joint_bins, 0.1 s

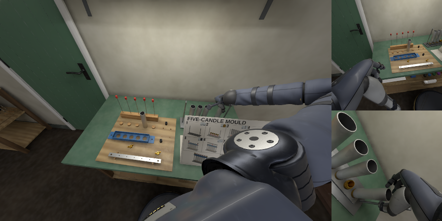R joints 47 108 -82 116 31 -50 65, 323 -628 172, -20 -38 -91, 89 -46 -1, 25, tips 15 19 124, 15 74 125, 7 43 69, -10 40 59, -21 40 54. L joints 2 66 21 111 107 -86 1, 401 341 332, -25 -43 -87, -87 50 0, 72, tips 15 12 123, 16 -105 124, 6 -43 74, -10 -40 66, -22 -39 60. Torso joints 758. Base. Head -35 47. Camera 115 -46 689, 56 -39 -73, -57 -82 0

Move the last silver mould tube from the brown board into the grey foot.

128 128 128 128 128 128 128 69 128 128 128 128 128 128 128 128 129 128 128 128 127 128 130 128 128 128 128 128 128 128 190 128 128 128 128 128 128 128 128 128 128 128 128 128 128 128 128 128 128 128 128 128
